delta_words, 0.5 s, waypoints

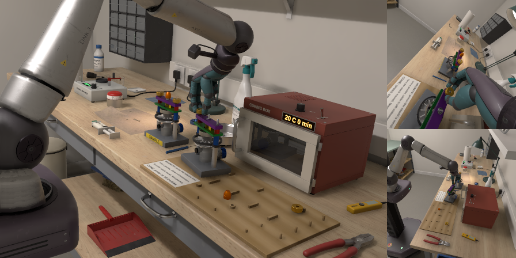R 42 294 1088, 0 100 0, -49 0 87, 17, tips 14 31 124, 24 63 126, 6 63 125, -10 40 59, -21 40 54. Base. Camera 456, 2 31 95, 100 -7 0

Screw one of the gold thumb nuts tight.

R right 0 cw 48 close 15t502511497i499494499m500495498r500501498l500501499
